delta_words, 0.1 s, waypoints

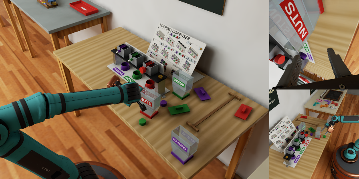R -37 843 957, 2 71 71, -62 56 -54, 53. Base. Camera 1000, -2 64 77, 100 4 0

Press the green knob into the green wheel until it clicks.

R right 26 down 29 near 30 tipnear 2 cw 8 tipleft 18 B500501500
